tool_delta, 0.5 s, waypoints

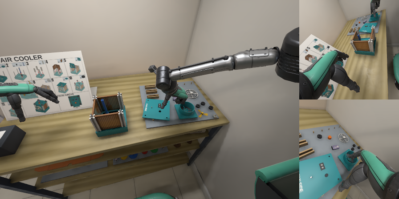R 121 429 411, -7 100 3, 87 4 49, 96, tips 15 -12 123, 24 101 126, 6 105 125, -10 41 66, -21 39 60. L -424 358 302, 14 98 -10, -59 0 -80, 96, tips 15 12 123, 21 -106 124, 4 -106 125, -13 -107 122, -28 -104 102. Base. Head -14 41. Camera 550, 1 70 71, 100 -1 0

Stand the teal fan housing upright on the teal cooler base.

R477596523494495543500t500501501i501505499m500500500r500500499l500500500 L500500501 B500500500 E501500
